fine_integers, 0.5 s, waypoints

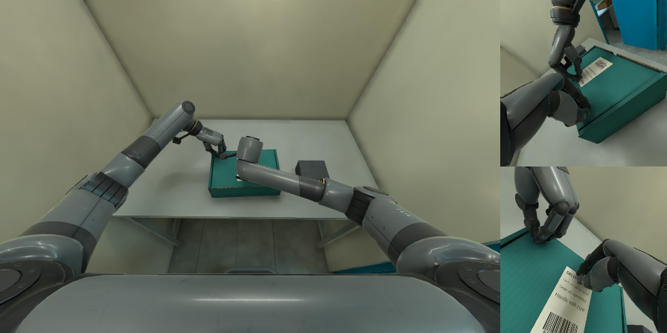R 582 23 106, 7 0 -100, 100 4 7, 0, tips 16 41 123, 24 51 125, 6 50 124, -13 41 61. L 597 143 106, -7 -10 -99, 4 99 -10, 0, tips 17 -41 122, 24 -53 125, 6 -50 124, -13 -41 61. Base. Head 0 54. Camera 122 0 678, 58 0 -81, 0 -100 0
58190,2257,10588,21394,22361,733,0,1631,4061,12311,2386,5135,12459,560,4977,12406,-1329,4099,6115,59677,14330,10602,-671,-30707,1500,0,1741,-4122,12212,2395,-5255,12514,560,-4969,12364,-1331,-4123,6107,0,0,0,13,9487

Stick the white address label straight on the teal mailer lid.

56997,2160,10320,21401,22345,717,0,1738,4485,12151,2386,4836,12340,560,4766,12343,-1346,4219,5925,59693,14325,10283,-671,-30686,1503,0,1855,-4260,12075,2399,-5085,12471,560,-4855,12396,-1333,-4121,6116,-15,-1,0,10,9485
